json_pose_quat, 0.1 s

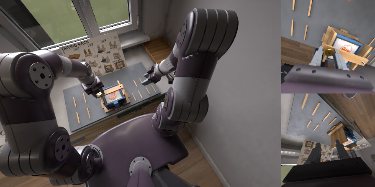R 341 -223 226, 37 43 -82, -76 64 0, 48. L 392 67 188, 0 0 -100, 18 -98 1, 36. Base. Camera -1 -28 787, 42 -20 -88, -43 -90 0
{"right": {"position": [0.341, -0.223, 0.226], "rotation": [0.270, -0.403, 0.866, 0.124], "gripper": 0.048}, "left": {"position": [0.392, 0.067, 0.188], "rotation": [0.002, 0.996, 0.091, 0.002], "gripper": 0.036}, "base": [0.000, 0.000, 0.000]}

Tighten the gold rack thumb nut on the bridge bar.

{"left": {"position": [0.392, 0.067, 0.189], "rotation": [0.001, 0.943, 0.333, 0.002]}}
